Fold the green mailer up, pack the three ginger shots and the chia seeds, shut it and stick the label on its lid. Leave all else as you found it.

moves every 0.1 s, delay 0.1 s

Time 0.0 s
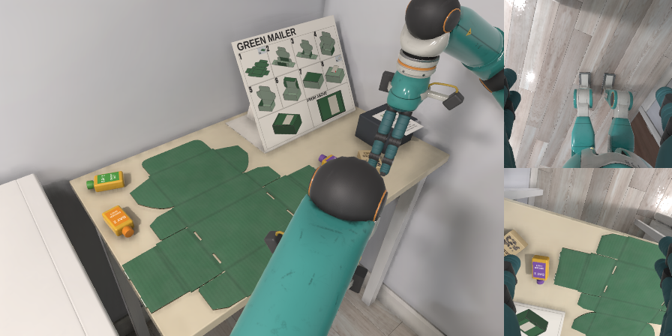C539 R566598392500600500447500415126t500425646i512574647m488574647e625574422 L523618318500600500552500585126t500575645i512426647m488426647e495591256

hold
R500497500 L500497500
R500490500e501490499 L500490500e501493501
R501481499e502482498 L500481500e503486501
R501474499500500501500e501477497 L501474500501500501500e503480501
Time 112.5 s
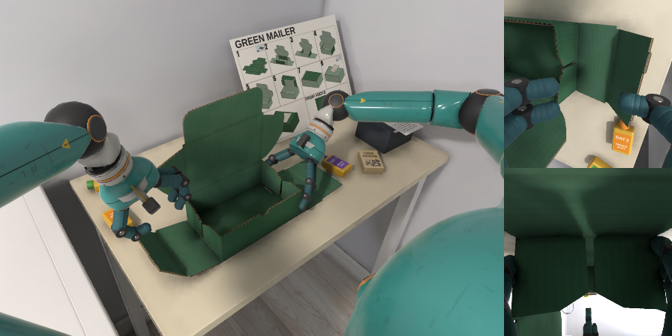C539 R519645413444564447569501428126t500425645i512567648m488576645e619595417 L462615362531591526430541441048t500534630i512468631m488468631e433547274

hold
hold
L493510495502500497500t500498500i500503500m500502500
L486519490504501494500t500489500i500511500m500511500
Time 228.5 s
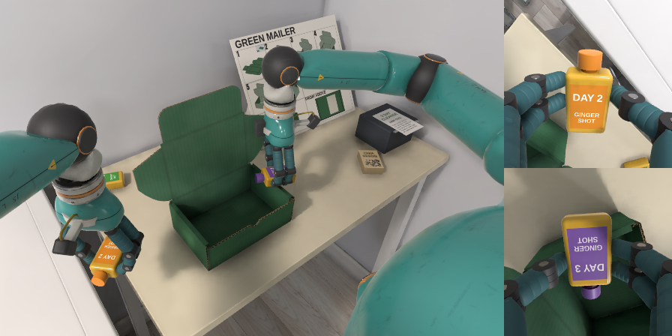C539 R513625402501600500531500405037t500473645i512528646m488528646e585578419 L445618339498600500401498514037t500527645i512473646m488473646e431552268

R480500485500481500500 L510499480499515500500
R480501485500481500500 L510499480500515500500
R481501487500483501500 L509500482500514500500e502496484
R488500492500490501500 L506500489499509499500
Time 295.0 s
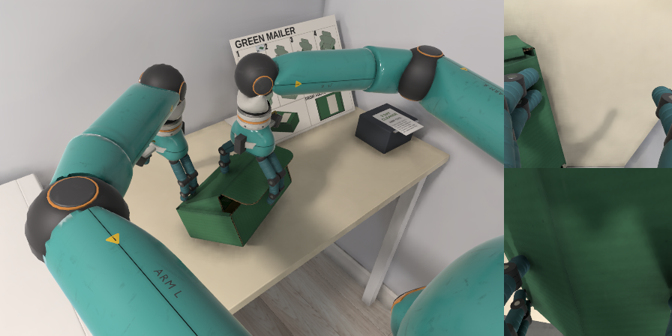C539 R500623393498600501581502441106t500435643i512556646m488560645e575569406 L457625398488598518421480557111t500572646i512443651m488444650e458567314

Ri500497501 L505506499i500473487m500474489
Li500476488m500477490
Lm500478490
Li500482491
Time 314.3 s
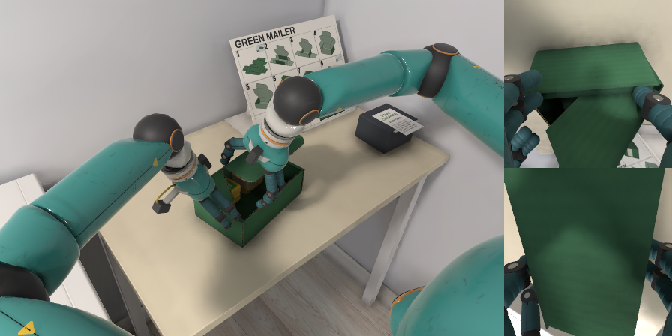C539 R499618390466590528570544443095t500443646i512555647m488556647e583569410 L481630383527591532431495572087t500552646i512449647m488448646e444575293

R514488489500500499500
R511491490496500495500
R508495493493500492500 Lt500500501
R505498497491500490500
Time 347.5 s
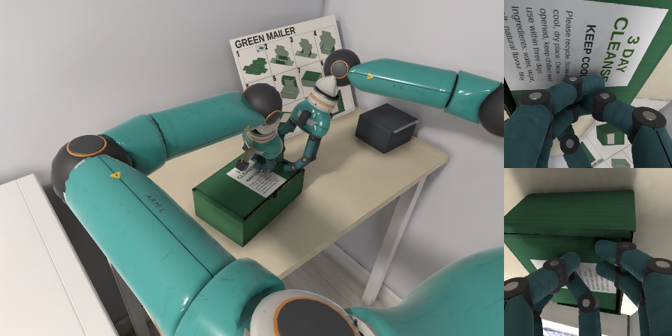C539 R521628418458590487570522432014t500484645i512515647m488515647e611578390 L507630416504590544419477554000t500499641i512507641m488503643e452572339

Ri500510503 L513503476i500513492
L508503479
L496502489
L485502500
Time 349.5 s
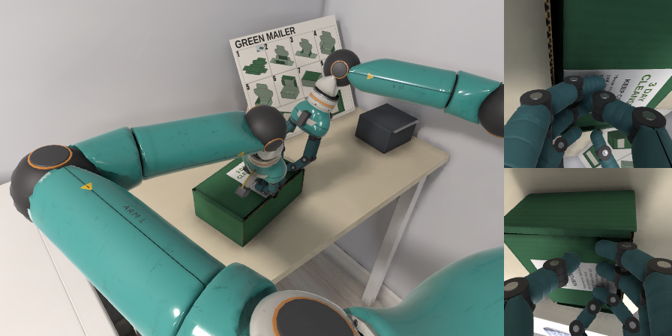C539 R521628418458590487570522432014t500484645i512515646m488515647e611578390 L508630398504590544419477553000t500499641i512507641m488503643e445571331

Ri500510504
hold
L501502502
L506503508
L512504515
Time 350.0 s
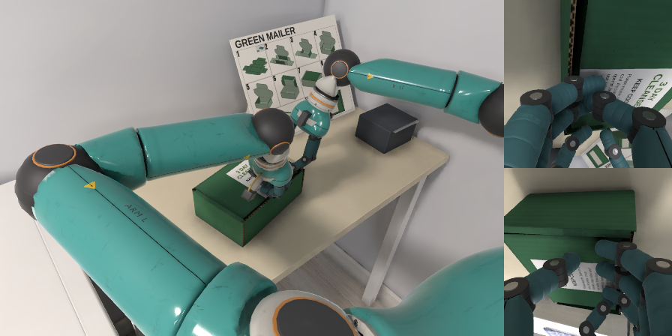C539 R521628418458590487570522432014t500484645i512515647m488515647e611578390 L510631398504590543419477553000t500499641i512507641m488503643e446571331

L515504518
L513503519e514501515
L498498518
L483493518
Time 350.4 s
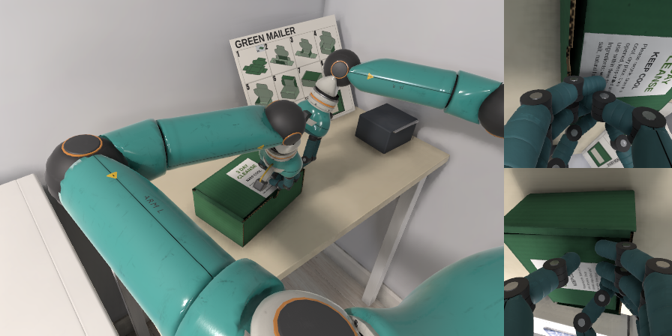C539 R521628418458590487570522432014t500484645i512515647m488515647e611578390 L515631405504590543419478554000t500499640i512507641m488503643e451572338

L474492519
L472495518
L472498518
L473499517
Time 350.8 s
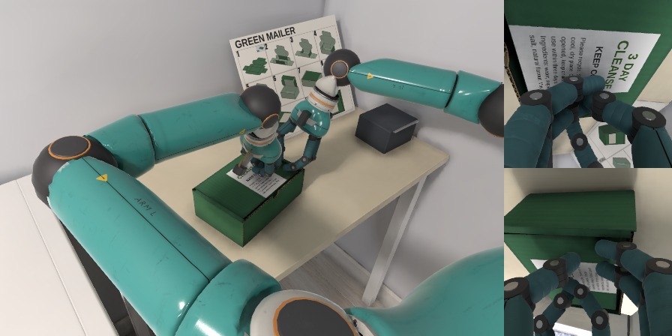C539 R521628418458590487570522432014t500484645i512515647m488515647e611578390 L504628412504590543419478554000t500499640i512507641m488503643e449570335

L481503513
L491506507
L495508504
Ri500511503 L497508503
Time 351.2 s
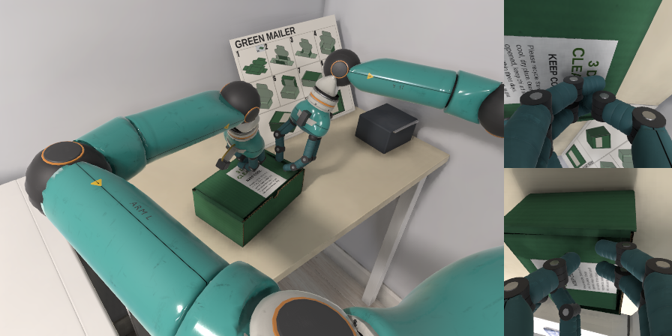C539 R521628418458590487570522432014t500484645i512515647m488515647e611578390 L497629416504590543419478554000t500499640i512507641m488503643e447571334

L506506496
L515505488
L521505482e502498502
L521505481e503497503
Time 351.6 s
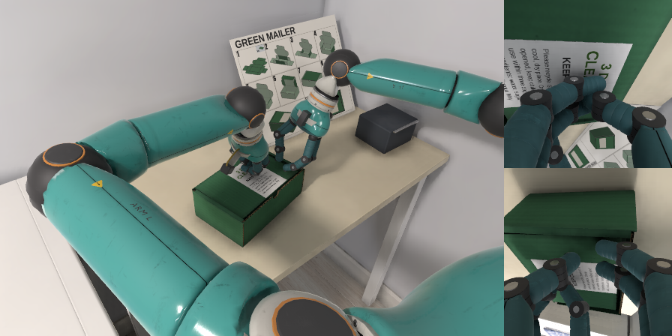C539 R521628418458590487570523432014t500484645i512515647m488515647e611578390 L500630413504590544419477553000t500499640i512508640m488503643e447572334

L521505482
L521505482
L522505482
L520505483
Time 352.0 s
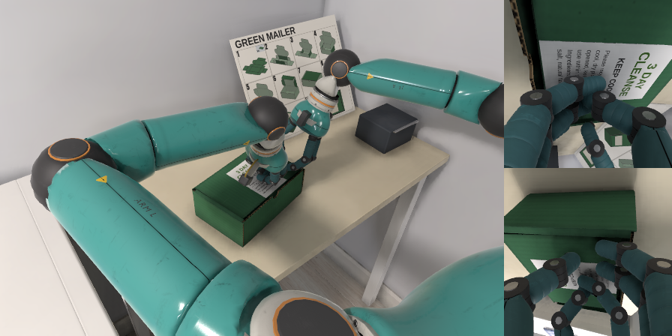C539 R521628418458590487570522432014t500484645i512515646m488515647e611578390 L509630406504590544419477553000t500499640i512508640m488503643e448571335

L512505489
L505504495
hold
hold
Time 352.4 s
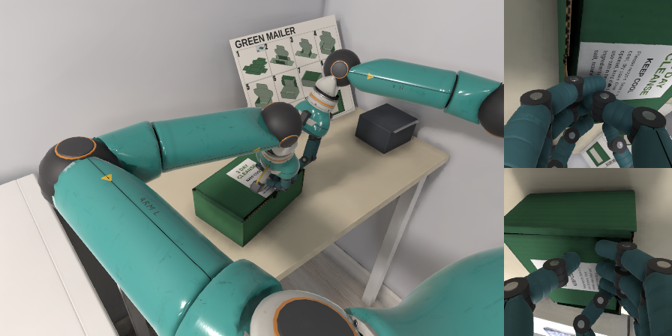C539 R521628418458590487570522432014t500484645i512515646m488515647e611578390 L513631403504590544419477553000t500499640i512508640m488503643e449571336

R501494500t500495501i500515503m500505500 L501491500t500481486i500511493m500517489
R502483501t500487501i500526502m500513500 L499477499t500494495i500498500m500503497
R507474506t500479500i500528498m500521499 L490467494t500522505i500471506m500476504
R514473510t500477500i500518498m500524500 L482468487t500541505i500456506m500460504
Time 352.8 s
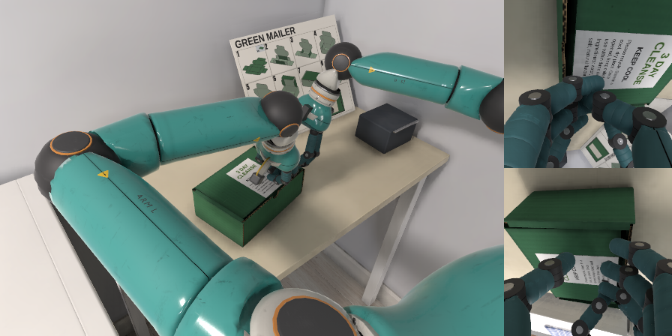C539 R522624418459590487570522432035t500476646i512533649m488522647e611576391 L513624402504590543419478554000t500500640i512505641m488501643e449569336

R518474512i500507498 L477469485t500540506e484478476
R519475513i500500499 L476471484t500531502i500468502m500471500e484480474
R521477513 L474475482i500484499
R522479513i500499500 L472479479
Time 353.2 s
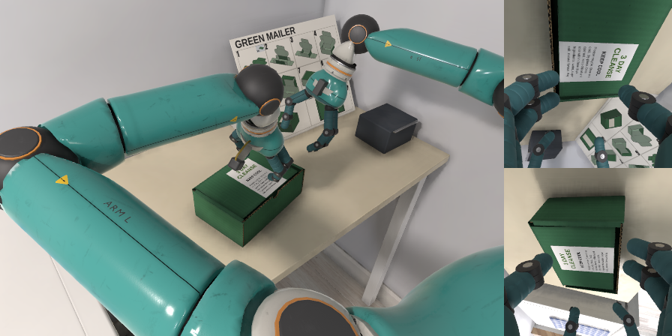C539 R530612424458590487570522432069t500457646i512544647m488542647e615570391 L503611395504590544419478554061t500540646i512462647m488462647e443561326

R523481513 L471483477m500497500
R524482513 L470484477i500499500
R526483513 L470485477
R526483513 L470485477
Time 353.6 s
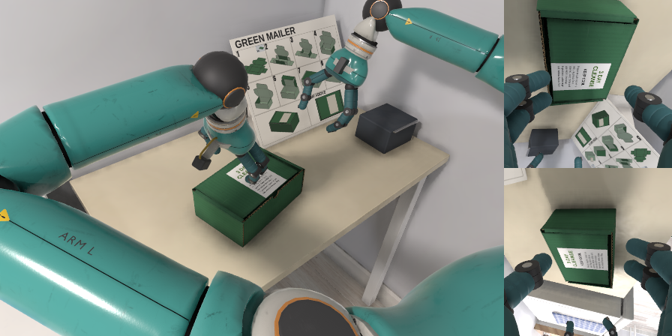C539 R539605429458590487570522432070t500456646i512543647m488543647e620566391 L492604386504590544419478554070t500544645i512457646m488457646e436557309

R526483514 L470484476
R523484512 L472486478
R514491507 L483491486
R505498503
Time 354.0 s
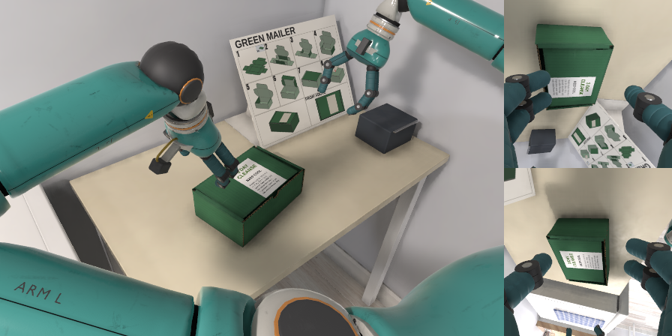C539 R550596435458590487570522432070t500456646i512543647m488543647e624563391 L479596374504590544418478553070t500544645i512457647m488457647e432553291

hold
L500501501
hold
hold
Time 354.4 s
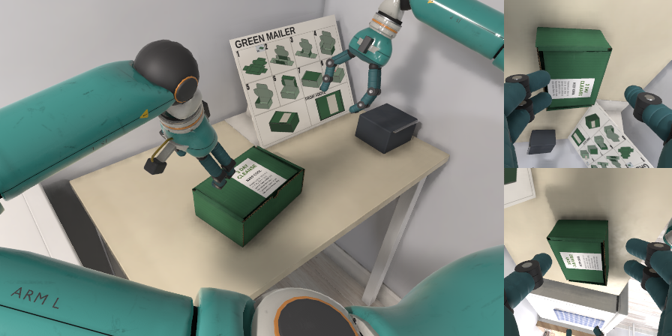C539 R551597436458590487570522432070t500456646i512543647m488543647e624562391 L478596374504590543419478554070t500544645i512457647m488457647e432553289

L499500500
R499501499
hold
R500500500
hold
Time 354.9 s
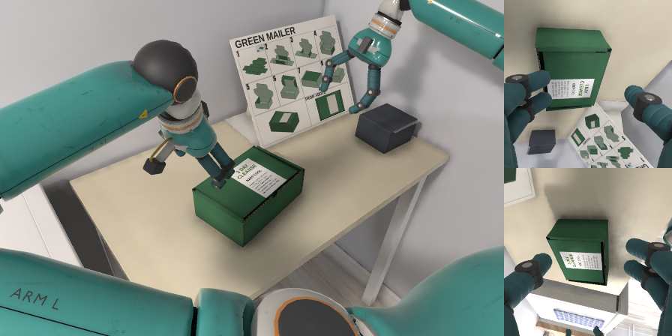C539 R550597435458590487570522432070t500456646i512543647m488543647e624562391 L478596374504590543419478554070t500544645i512457647m488457647e432553289

hold
hold
hold
hold
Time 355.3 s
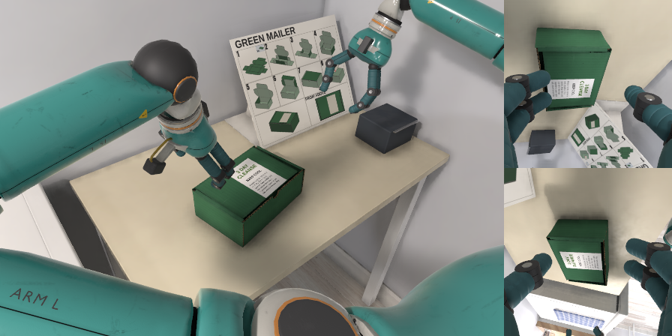C539 R551596436458590487570522432070t500456646i512543647m488543647e624562391 L478596374504590543419478554070t500544645i512457647m488457647e432553289

hold
hold
hold
hold
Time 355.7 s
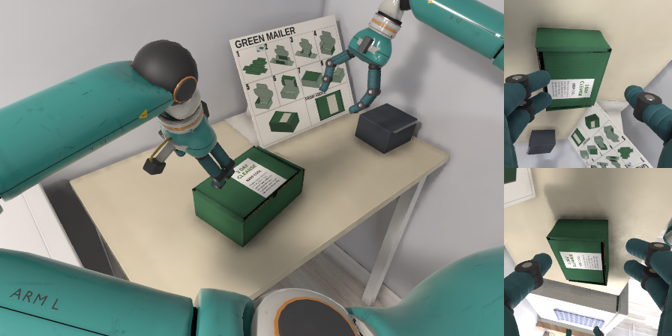C539 R551596436458590487570522432070t500456646i512543647m488543647e624562391 L478596374504590543419478554070t500544645i512457647m488457647e432553289

done
